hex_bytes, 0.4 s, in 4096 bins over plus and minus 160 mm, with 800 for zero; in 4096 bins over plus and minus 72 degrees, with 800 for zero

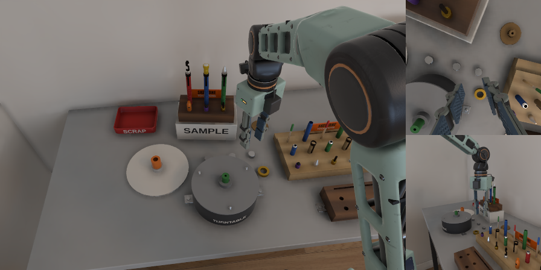R 121 593 504, 0 100 -1, 81 0 58, 38. Base. Camera 695, -1 76 65, 100 2 0

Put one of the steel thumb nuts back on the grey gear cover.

8418B1A1C80B80A850B9E800800800
